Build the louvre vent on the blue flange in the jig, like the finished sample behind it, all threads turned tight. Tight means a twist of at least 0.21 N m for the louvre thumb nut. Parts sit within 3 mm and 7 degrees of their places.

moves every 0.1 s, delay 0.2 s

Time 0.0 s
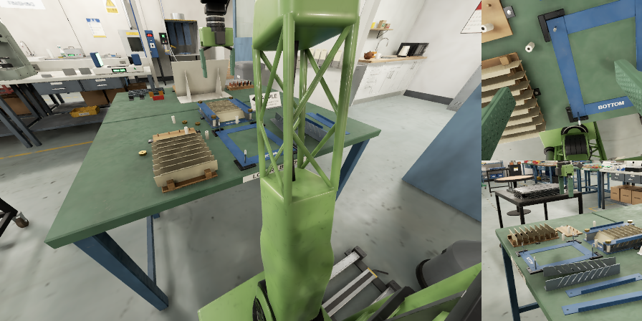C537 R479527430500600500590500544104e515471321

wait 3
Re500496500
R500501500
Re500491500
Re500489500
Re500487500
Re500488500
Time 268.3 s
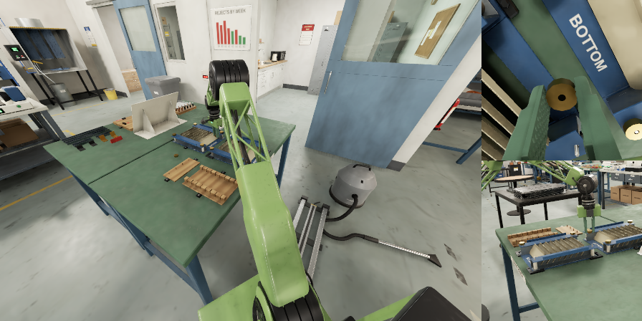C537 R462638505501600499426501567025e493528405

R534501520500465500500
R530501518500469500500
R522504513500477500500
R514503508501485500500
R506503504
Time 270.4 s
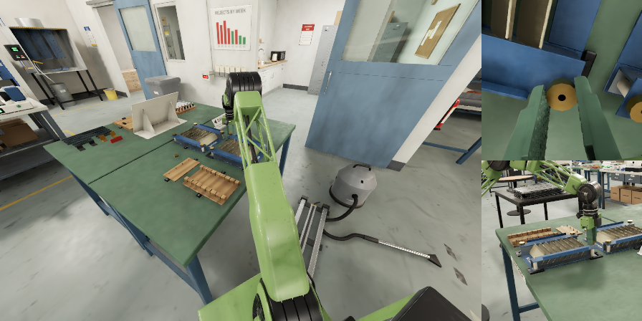C537 R482643520500600500400500502025e503537414

hold
R500500500
hold
R500500500500499500500
hold
R500500500500506500500
R500500500500523500500
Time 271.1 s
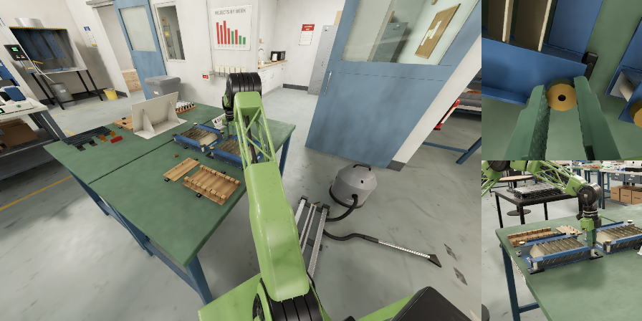C537 R482644520500600500400500503025e503537415

R500500500500537500500
R500500500500541500500
R500500500500542500500
R500500500500542500500
R500500500500542500500
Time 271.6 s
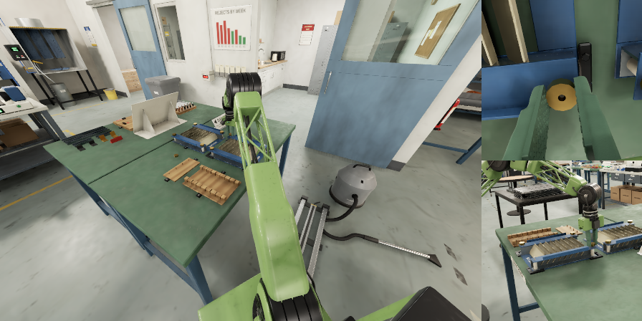C537 R482644520500600500415500553025e503537415

R500500500500542500500
R500500500500542500500
R500500500500542500500
R500500500500542500500
R500500500500542500500
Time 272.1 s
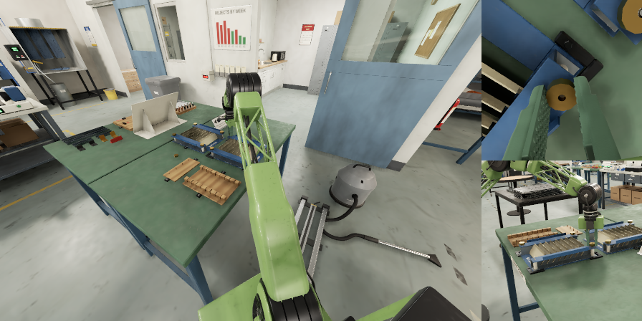C537 R482644520500600500471500596025e503537415

R500500499500542500500
R500500499500542500500
R500500499500542500500
R501500499500542500500
R500500499500542500500
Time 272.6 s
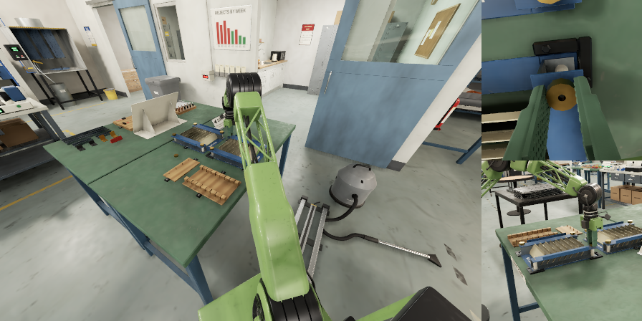C537 R482644520500600500547500588025e503537415

R500500499500542500500
R500500499500541500500
R500500499500540500500
R500500499500540500500
R500500499500540500500
